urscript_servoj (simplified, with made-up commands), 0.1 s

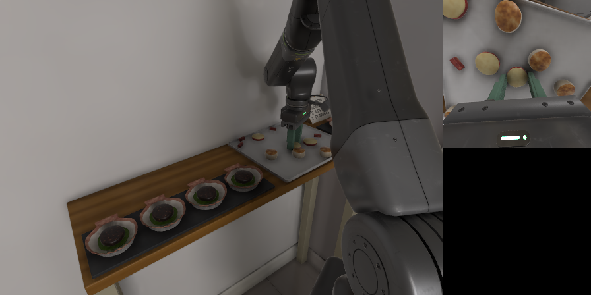R joints 48 51 75 0 54 -48, 392 -461 19, 0 1 -100, 0 100 1, 41. Torso joints 482. Base. Camera 104 265 443, 54 -68 -49, -80 -60 -6
servoj([0.8327, 0.8822, 1.3118, 0.0035, 0.9497, -0.8369])
rq_move(159)
set_torso([0.482])
set_base([0.000, 0.000, 0.0000])

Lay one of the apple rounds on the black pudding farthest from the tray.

servoj([0.8318, 0.8579, 1.3103, 0.0033, 0.9749, -0.8358])
rq_move(162)
